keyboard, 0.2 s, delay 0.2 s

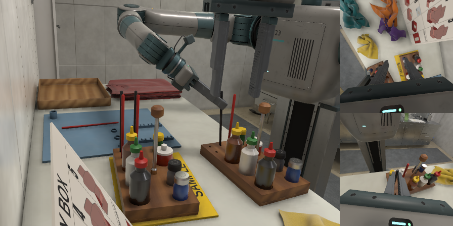R 172 259 838, 82 57 3, 4 0 -100, 10. L 118 120 478, 0 100 -1, -99 0 -15, 57. Base. Camera 429, 2 34 94, 100 -7 0

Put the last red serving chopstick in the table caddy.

R> w1 z14
